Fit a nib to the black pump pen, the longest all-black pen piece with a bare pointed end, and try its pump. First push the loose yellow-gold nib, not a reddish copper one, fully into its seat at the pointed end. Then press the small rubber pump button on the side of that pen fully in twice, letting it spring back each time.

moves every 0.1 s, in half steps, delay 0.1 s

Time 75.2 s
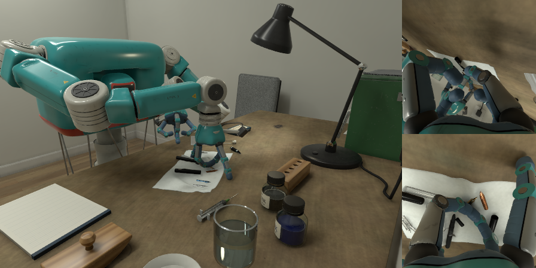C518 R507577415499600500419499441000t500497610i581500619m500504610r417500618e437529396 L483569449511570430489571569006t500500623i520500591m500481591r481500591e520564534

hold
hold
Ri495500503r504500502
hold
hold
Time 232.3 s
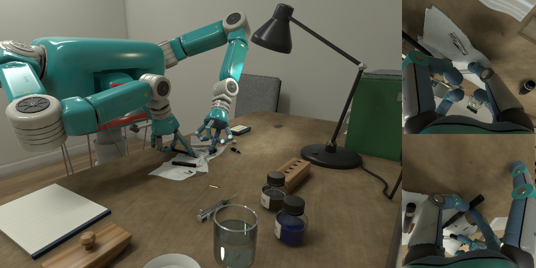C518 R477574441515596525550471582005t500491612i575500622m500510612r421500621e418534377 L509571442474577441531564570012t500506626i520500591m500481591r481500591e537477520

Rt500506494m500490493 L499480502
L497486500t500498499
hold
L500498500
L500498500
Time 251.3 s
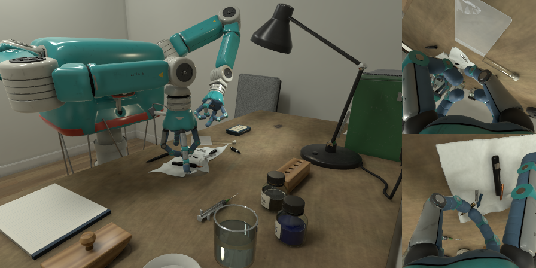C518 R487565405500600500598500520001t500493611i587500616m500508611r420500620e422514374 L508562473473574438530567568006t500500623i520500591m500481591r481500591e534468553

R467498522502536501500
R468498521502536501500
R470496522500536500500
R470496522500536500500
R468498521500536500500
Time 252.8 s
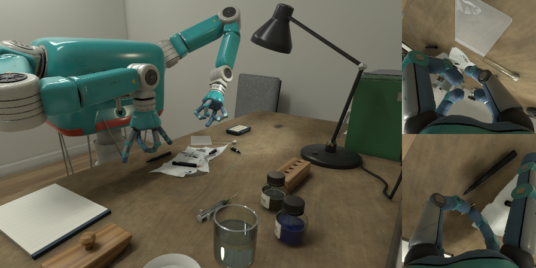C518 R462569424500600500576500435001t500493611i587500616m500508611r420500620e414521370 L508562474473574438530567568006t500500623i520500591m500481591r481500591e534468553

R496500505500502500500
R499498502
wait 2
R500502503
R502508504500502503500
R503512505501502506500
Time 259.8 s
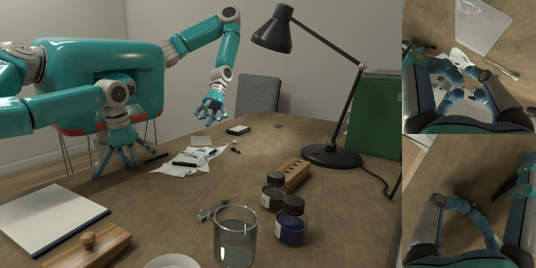C518 R449578420510599511572500431001t500493611i587500616m500508611r398500603e392530363 L508562474473574438530567568006t500500623i520500591m500481591r481500591e534468553

R505510507508500493500r508500508
R503510505
Rr508500509
hold
hold
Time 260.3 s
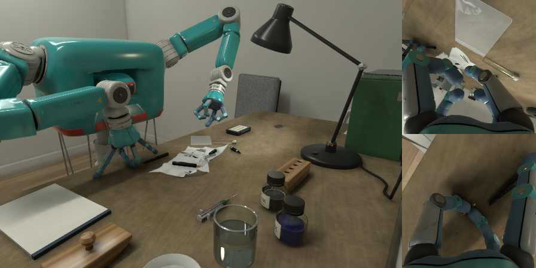C518 R450578421511599511572500430001t500493611i587500616m500508611r395500599e393531364 L508562474473574438530567568006t500500623i520500591m500481591r481500591e534468553

hold
R502508507
R504508508
R505508509
R505506509
hold
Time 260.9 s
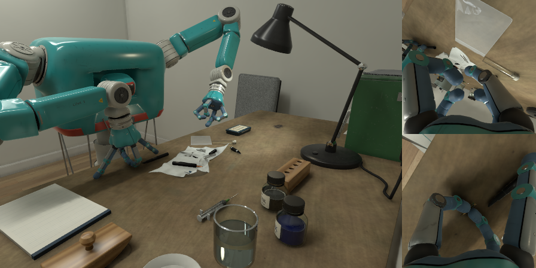C518 R451579421511599511572500430001t500493611i587500616m500508611r395500598e394531364 L508562474473574438530567568006t500500623i520500591m500481591r481500591e534468553

hold
hold
R503508505507500495500
R502508504505500497500
R501508506502500497500
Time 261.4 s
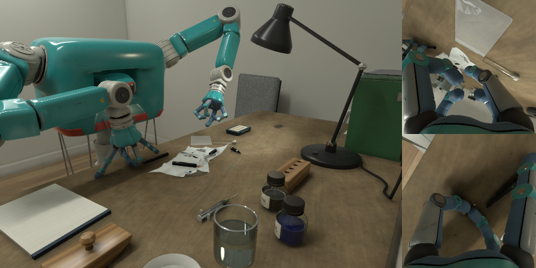C518 R451579422511599511572500430001t500493611i587500616m500508611r395500598e395531364 L508562474473574438530567568006t500500623i520500591m500481591r481500591e534468553

hold
R502506504505500497500
hold
hold
R500500503
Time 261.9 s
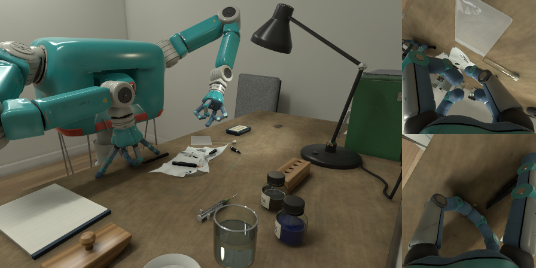C518 R451579422509599509572500430000t500495610i587500616m500505609r395500599e396531365 L508562474473574438530567568006t500500623i520500591m500481591r481500591e534468553

R499496502
R497494498
R494492495
hold
Rr507500507
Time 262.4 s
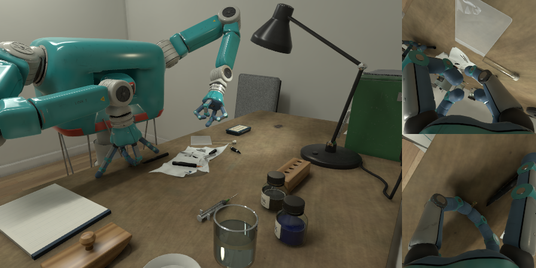C518 R451577421510599510572500430000t500495610i587500616m500505609r398500603e395530364 L508562474473574438530567568006t500500623i520500591m500481591r481500591e534468553

R499500502501500498500
hold
Rt500501500i501500499m500499500r507500506
R500498500i502500499r504500504
R495494493500498500500t500499500i504500497m500500501r503500503
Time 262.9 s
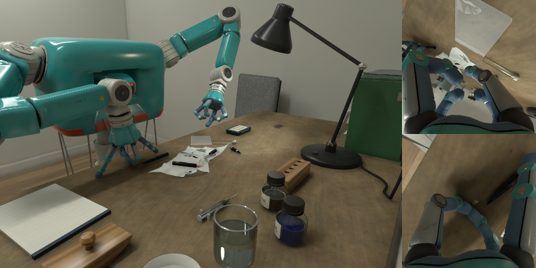C518 R451577421510599510572500430000t500495610i587500616m500505610r400500605e395530364 L508562474473574438530567568006t500500623i520500591m500481591r481500591e534468553

R490488487499498502500t500497501i507500495m500503501r503500503
R485484483498500503500t500495501i506500495m500505501r503500503
R482482481i505500495e482478491
R484486482499500502500t500497500r501500501
R488490486i502500498
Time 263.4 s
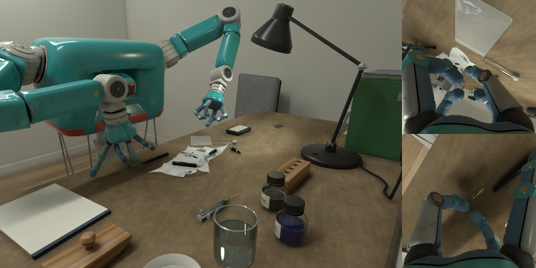C518 R448574417508599508572500430006t500490611i592500612m500510611r403500608e392526362 L508562474473574438530567568006t500500623i520500591m500481591r481500591e534468553

R493494492i504500496
Ri505500496
R499496502
hold
R500498503
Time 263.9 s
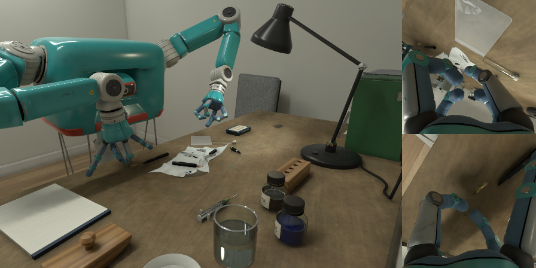C518 R446573415507599508572501431007t500489611i595500610m500511611r404500608e390525361 L508562474473574438530567568006t500500623i520500591m500481591r481500591e534468553

R506506512501506498500
R512514520501510498500
R515516520
R513514516
R511510511
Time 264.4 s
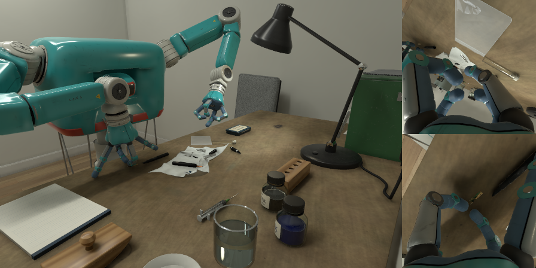C518 R449577419508599509569501428007t500489611i596500609m500511611r404500608e393528363 L508562474473574438530567568006t500500623i520500591m500481591r481500591e534468553

R508510512501500498500
R508510509
R507508508r505500505
R503508505
R502506504r508500508
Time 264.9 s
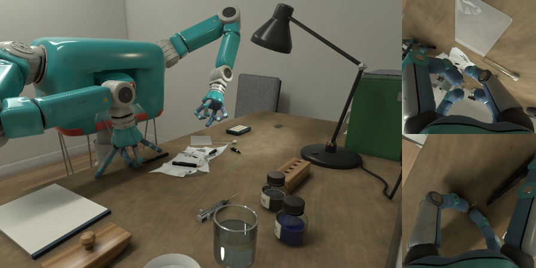C518 R451579421508599508569500428007t500490611i596500609m500511611r397500601e397530364 L508562474473574438530567568006t500500623i520500591m500481591r481500591e534468553

Rr509500509
Rr510500510
hold
R500506503504500495500t500499501m500501501r512500511
Rr513500512
Rr514500513
Rr515500513
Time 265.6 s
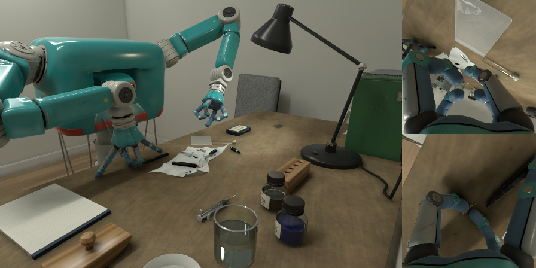C518 R452579421508599507569500428007t500490610i596500609m500510611r397500601e397530365 L508562474473574438530567568006t500500623i520500591m500481591r481500591e534468553

Rt500499502r516500514
R502508504507500495500t500503501m500497501r513500512
Rt500504501m500496501r508500508
Rt500504501m500496501r507500507
Rt500504501m500495501r507500507
Rt500501499m500498498
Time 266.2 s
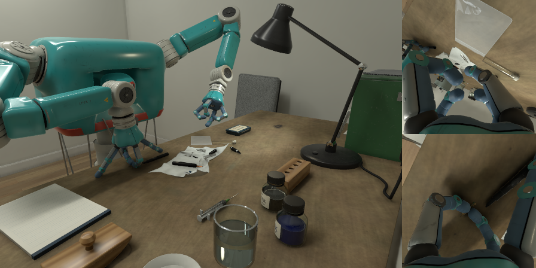C518 R452579421508599508569500427001t500493611i596500609m500508611r397500601e397530365 L508562474473574438530567568006t500500623i520500591m500481591r481500591e534468553

R500510503t500503497i498500502m500495496
Ri495500504
Rt500504498i493500505m500494497
Ri494500505
Ri495500504
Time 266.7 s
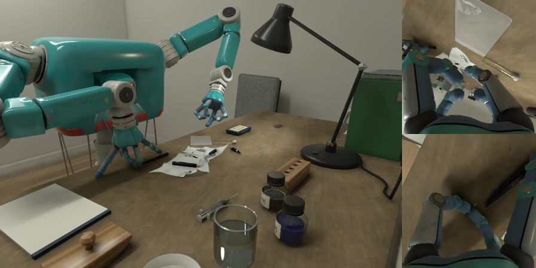C518 R452579421508599508569500427001t500493611i592500612m500508611r397500601e397530365 L508562474473574438530567568006t500500623i520500591m500481591r481500591e534468553

Ri494500504
R500508503i496500502 L498498499
R499502502 L490498490502496501500
R498496499i497500502 L478500480502492501500
R497492498502500497500i494500503m500494496 L470504474502488501500
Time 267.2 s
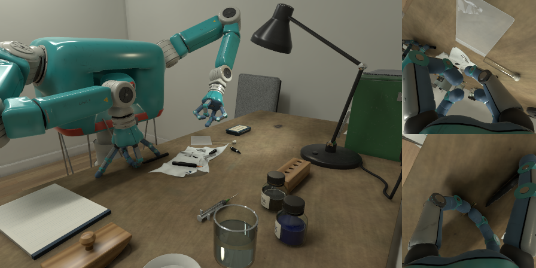C518 R452579421508599508569500427001t500493611i585500617m500508611r397500602e397530365 L507562473474574438529567568006t500500623i520500591m500481591r481500591e535469553

R497490498 L467504471500486500500
R495488493i497500502r506500506 L466502468497486500500
R493490492 L468502470497488500500
R494490495503500500500i499500500r505500504 L471502472499488502500
R495490496i499500500r505500504 L473502473499488502500e506502438
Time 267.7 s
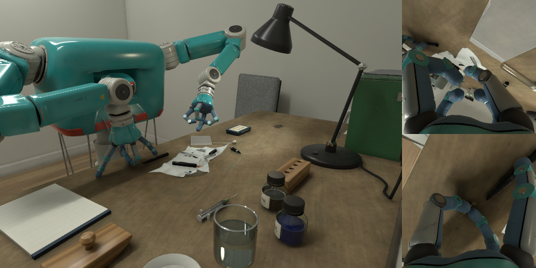C518 R451577420509599509569500427001t500493611i580500620m500508612r403500608e395529363 L499564465481574436521567571006t500500623i520500591m500481591r481500591e541487552

R494490495r505500504 L471502475500488500500e495444404
R493490489502498501500r505500504 L463504466500486500500e486440379
R494486485503496502500r505500504 L450508453502480501500e483484370
R498486483503494502500r505500504 L441510446500476503500e489536382
R504488482504494501500r506500504 L440510447499476502500e491566401
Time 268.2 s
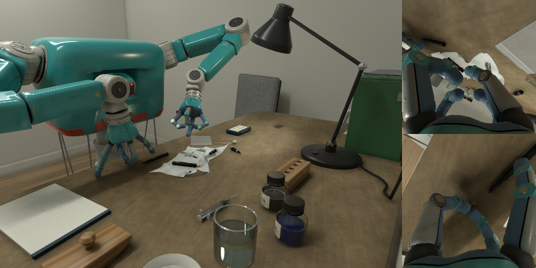C518 R449574417508599511570502428001t500493611i579500620m500508612r410500614e392526362 L490565455489574434511567574006t500500623i520500591m500481591r481500591e540481526

R507494491 L452514457499480502500
R512498502502498501500r505500503 L470518471
R515500510500498503500r504500502 L484518482500496500500
R514506514r504500502 L490518490
R512508514500500500500 L496516492
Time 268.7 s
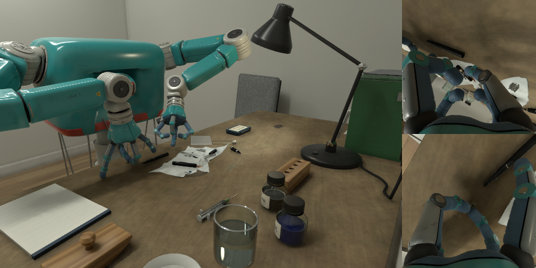C518 R452573416506599514572505431001t500493611i579500620m500508612r417500618e393526362 L479570444498574433499567574006t500500623i520500591m500481591r481500591e537494507

R512506514501500498500 L497512495
R510506516 L497506498
R510508516501500498500
R508508512502500497500
Rr506500503
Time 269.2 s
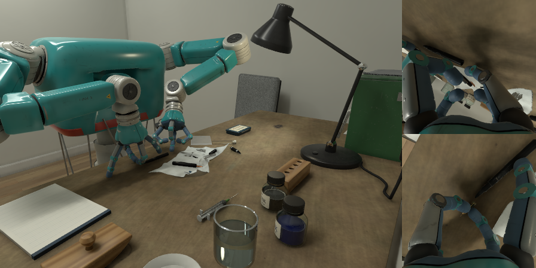C518 R455575419506599513572505431001t500493611i579500620m500508612r413500615e398528364 L478573443498574433499567574006t500500623i520500591m500481591r481500591e536497504

Rr506500504
Rr506500504
hold
R499504504 L500500497
R504506508505500497500r506500504 L498502493
R504508511507500495500 L495502491
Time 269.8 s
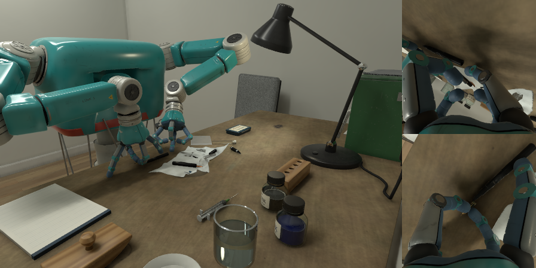C518 R456576420506599514572505431001t500493611i579500620m500508612r409500612e399528365 L478574442498574433499567574006t500500623i520500591m500481591r481500591e536498504

R504508511r505500504 L495502491
R503510510507500495500r505500504 L498502493
R504508508r505500504 L498502496
R502508507r505500504
L498498499
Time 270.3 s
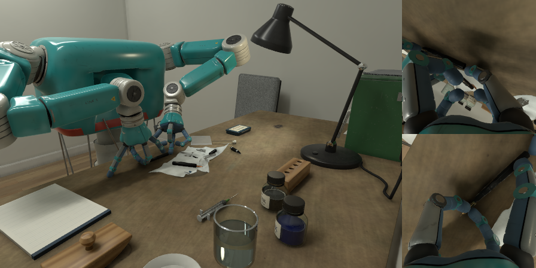C518 R458577422507599515573505431001t500493611i579500620m500508612r401500605e400530365 L478575441498574433499567574006t500500623i520500591m500481591r481500591e535499502

hold
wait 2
R499508504
R501508506
R501508506507502495500
Rr506500506
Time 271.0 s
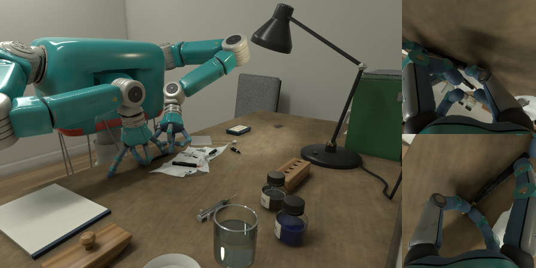C518 R458577422507599515572505431001t500493611i579500620m500508612r400500604e401530366 L478575440498574433499567574006t500500623i520500591m500481591r481500591e535499502

R499508504
hold
Rr506500506
Rm500496497
R498506503
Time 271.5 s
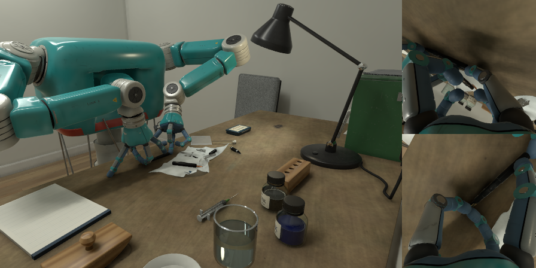C518 R458578423508599515572505431000t500495610i580500620m500505610r397500602e400530366 L478575440498574433499567574006t500500623i520500591m500481591r481500591e535499502

R499506504
R501506506m500496498
R502506507505500494500
R502504507
hold
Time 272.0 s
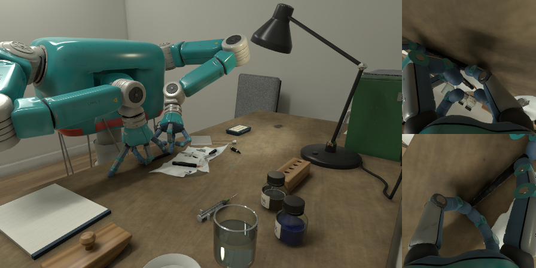C518 R459578423508598515572505431000t500495610i580500620m500505609r397500601e401530366 L478575440498574433499567574006t500500623i520500591m500481591r481500591e535499502

Rt500503498
hold
hold
hold
hold
hold
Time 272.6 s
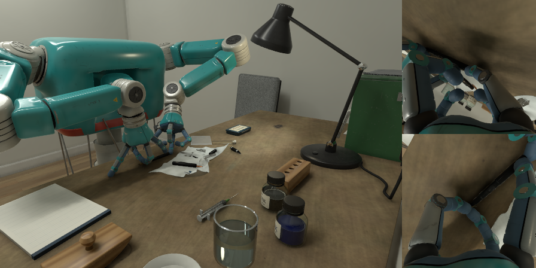C518 R459577423509598515572505431000t500495610i580500620m500505610r396500601e401531366 L478575440498574433499567574006t500500623i520500591m500481591r481500591e535499502

hold
hold
Lt500500501
hold
hold
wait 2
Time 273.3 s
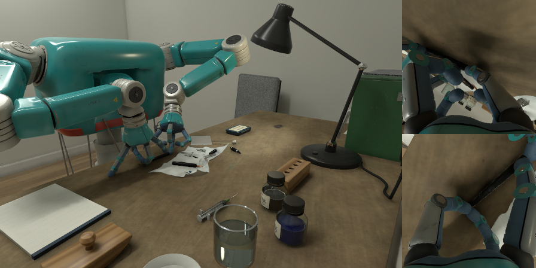C518 R459577423509598515572505431000t500495610i580500620m500505610r396500601e401531366 L478575440498574433499567574006t500500624i520500591m500481591r481500591e535499502

Lt500501500
hold
hold
Lt500499499
hold
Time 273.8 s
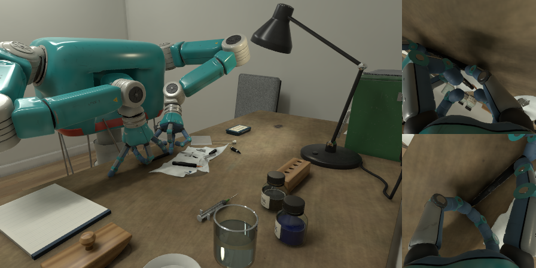C518 R459577423509598515572505431000t500495610i580500620m500505610r396500601e401531366 L478575440498574433499567574007t500501624i520500591m500481591r481500591e535499502

hold
hold
R498506506505504497500
R498506506505506497500
R497506508505506497500
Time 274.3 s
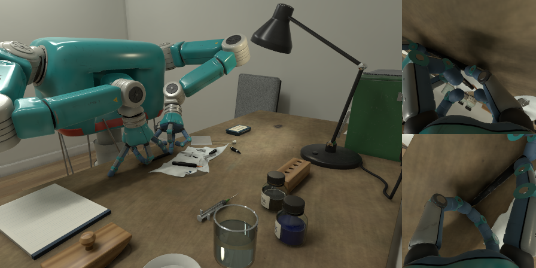C518 R459577423509598515572504431000t500495610i580500620m500505610r396500601e401531366 L478575440498574433499567574006t500500623i520500591m500481591r481500591e535499502

R495506509505508497500
R495506506
hold
hold
R496506505499502489500
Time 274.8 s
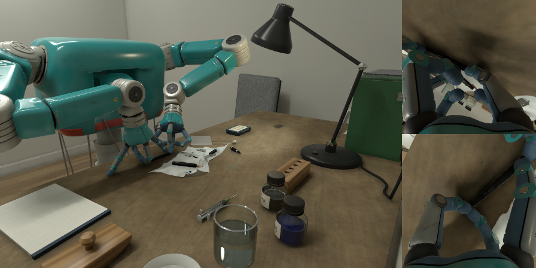C518 R459577424509598515570505428000t500495610i580500620m500505610r397500601e401531366 L478575440498574433499567574006t500500623i520500591m500481591r481500591e535499502

R495506506491504483500
R494506508488504480500
R494506508486502479500
R494506508486502479500
R495506506488502480500
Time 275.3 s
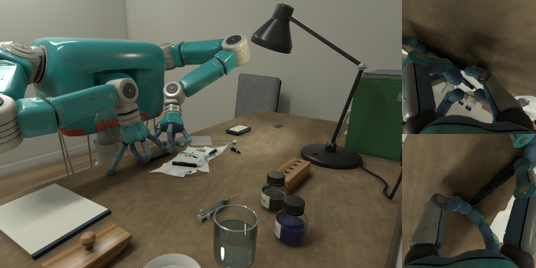C518 R458578424522598501569485429000t500495610i580500620m500505610r397500601e402531367 L478575440498574433499567574006t500500623i520500591m500481591r481500591e535499502

R496506505496504486500
hold
hold
R495506506502500494500
R495506506501500493500e491504498
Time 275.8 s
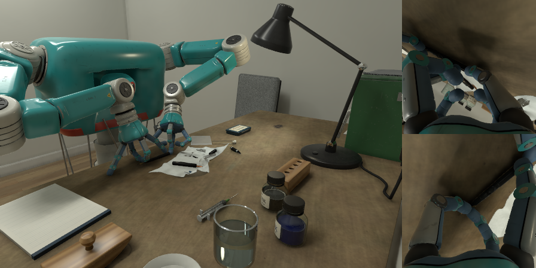C518 R458578424528596495568477430000t500495610i580500620m500505610r397500601e403532367 L478575440498574433499567574006t500500623i520500591m500481591r481500591e535499502

R495506506502500491500
R495506506502500491500
hold
R496506505504502495500
hold
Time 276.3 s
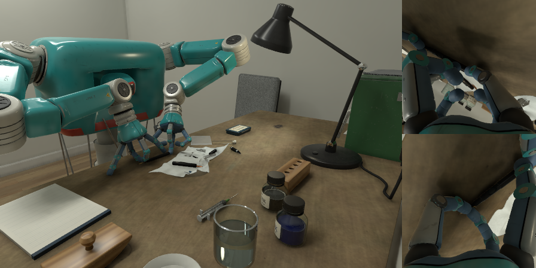C518 R458578425531595492568472432000t500495610i580500620m500505610r397500601e403531367 L478575440498574433499567574006t500500623i520500591m500481591r481500591e535499502

hold
hold
R498504503
R498502503
R498500503
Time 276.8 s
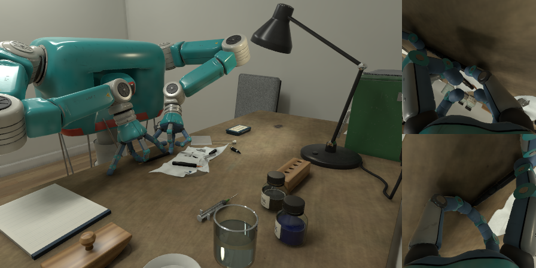C518 R458578425531595492568472432000t500495610i580500620m500505610r397500601e404531368 L478575440498574433499567574006t500500623i520500591m500481591r481500591e535499502

R498500503
R496498502
R494496501
R494494501
Rr506500506
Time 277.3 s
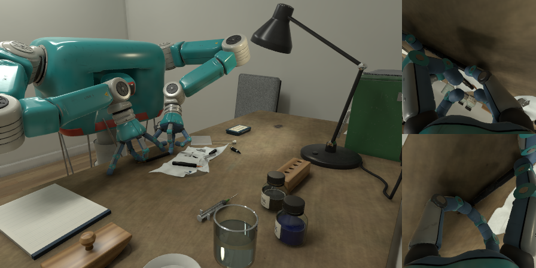C518 R457577425531595493568472432000t500495610i580500620m500505610r398500603e403531367 L478575440498574433499567574006t500500623i520500591m500481591r481500591e535499502

Rr506500506
hold
Rr505500505
hold
R497496500t500502499i501500500m500497498
R496490499t500499499i507500496m500500499
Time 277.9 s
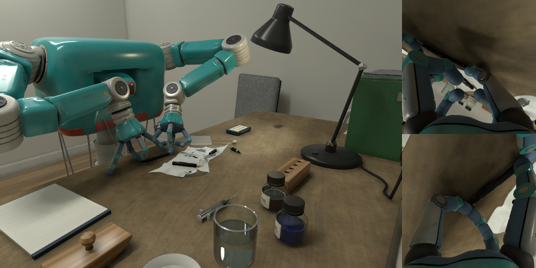C518 R457576425532595493567472432000t500495610i580500620m500505610r400500605e402531367 L478575440498574433499567574006t500500623i520500591m500481591r481500591e535499502

R495486496503500500500t500495501i511500493m500504501r503500503
R493486492505500504500t500495501i511500493m500506501
R492488488507500511500t500496501i510500493m500505501
R490488484509500515500i508500494
R490488484508500516500
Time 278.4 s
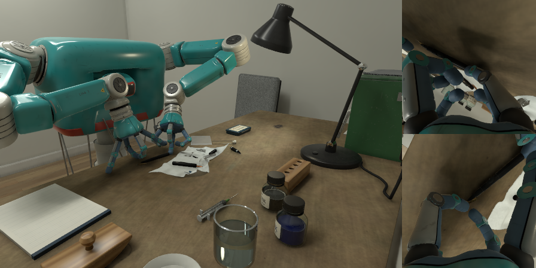C518 R456574423530595495568476431004t500491611i590500613m500508611r403500608e400529365 L478575440498574433499567574006t500500623i520500591m500481591r481500591e535499502

R488488483508498516500
R491490485507498513500
R493492489507500511500
R495494493504500508500
hold
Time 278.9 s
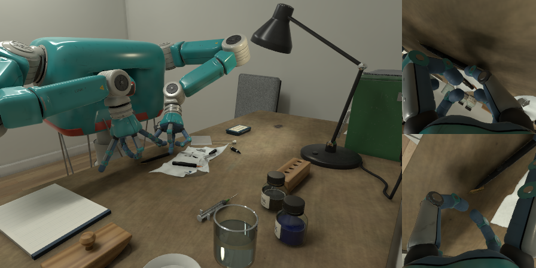C518 R453572419515599504571492430007t500490611i596500609m500511611r403500608e397525363 L478575440498574433499567574006t500500623i520500591m500481591r481500591e535499502

hold
hold
R492482494
R486468489
R486464489503506500500
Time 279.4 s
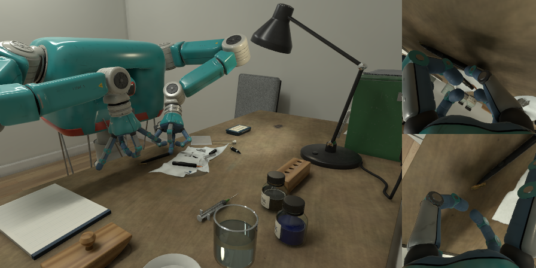C518 R452570418513599504571493430007t500490611i596500609m500511611r403500608e396524363 L478575440498574433499567574006t500500623i520500591m500481591r481500591e535499502

R489470494508514499500
R494478498513524500500
R498484503514530501500
R498486506516530500500
R498486506516532500500
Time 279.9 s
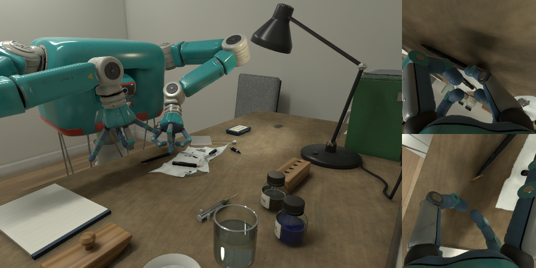C518 R450563417515598511556501417007t500490611i596500609m500511611r403500608e391521361 L478575440498574433499567574006t500500623i520500591m500481591r481500591e535499502

R499484504516532500500
R501486506516530500500
R499490504513524500500
R499492504508518499500
R498494503504510498500
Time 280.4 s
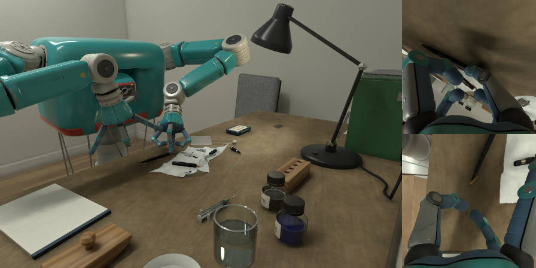C518 R450560418519596520533513406007t500490611i596500609m500511611r403500608e387522360 L478575440498574433499567574006t500500623i520500591m500481591r481500591e535499502

R499496502
R500498500500500500500
hold
Rr501500501
R499496502t500506501i490500508m500499502r510500508
Rt500516504i466500520m500502512r534500520
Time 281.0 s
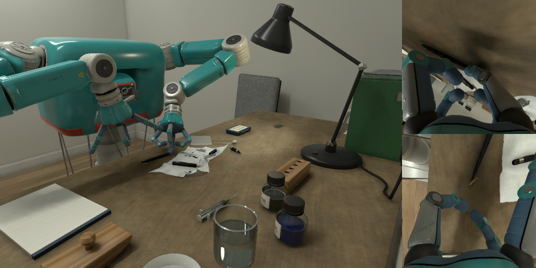C518 R450560418520596520530514406007t500490611i596500609m500511611r404500608e386523360 L478575440498574433499567574006t500500623i520500591m500481591r481500591e535499502

Rt500528501i443500523m500503516r558500523
Rt500530496i434500516m500506516r566500516
Rt500520494i453500507r549500507
Rt500513493i472500500m500499502r528500500
Rt500503498i487500499m500498500r513500499
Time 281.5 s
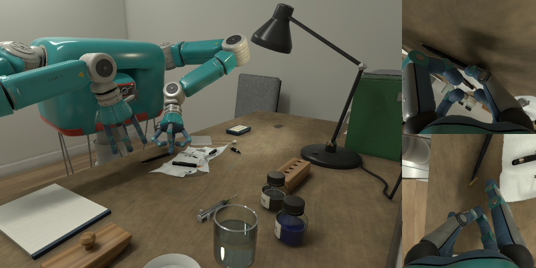C518 R450560418520596520530514406000t500516616i542500632m500520630r459500632e387523360 L478575440498574433499567574006t500500623i520500591m500481591r481500591e535499502

Rt500501499i490500496m500492496r510500496
Rt500493504i490500487m500491487r510500487
Rt500489505i492500472m500492472r508500472
Rt500487506i502500464m500499464r497500464
Rt500483509i507500472m500495467r492500472
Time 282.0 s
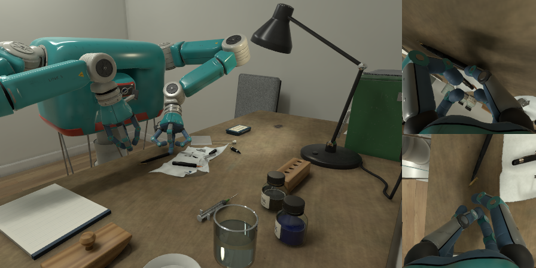C518 R450560418520596520530514406000t500516615i512500620m500521624r489500620e387523360 L478575440498574433499567574006t500500623i520500591m500481591r481500591e535499502

Rt500489506m500497477
Rt500494502i504500494m500502492r496500494
Rt500498500i502500498r498500498
R499498502
R499502502503506500500r499500499
